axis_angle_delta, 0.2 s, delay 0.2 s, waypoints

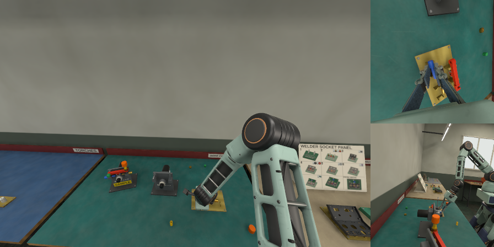R 469 159 37, 44 6 -90, 89 12 44, 14. Base. Camera 10 153 769, 88 18 -44, 20 -98 0

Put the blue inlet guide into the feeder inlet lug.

position: -0.2 1.0 4.0; rotation: -0.66 -0.37 0.65 0.8; gripper: 0.7
base: 0.0 0.0 0.0
